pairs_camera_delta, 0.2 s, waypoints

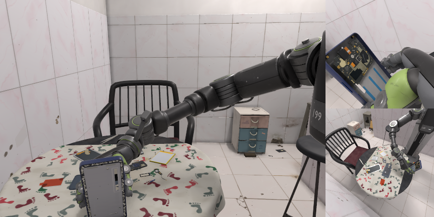R -115 171 465, 25 62 -74, -97 10 -24, 74, tips 16 6 114, 26 97 111, 7 95 114, -12 46 57, -25 44 52. Camera 383, -1 -97 -26

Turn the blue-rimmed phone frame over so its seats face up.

position x=+7 y=-7 z=+7 rotation rx=+10.0 ry=+6.0 rz=+0.5 grip=-15 thumb thumb_x=+1 thumb_y=+16 thumb_z=+0 index index_x=+0 index_y=-5 index_z=+1 middle middle_x=+0 middle_y=-9 middle_z=+0 ring ring_x=+0 ring_y=+0 ring_z=-1 little little_x=+0 little_y=+0 little_z=+0
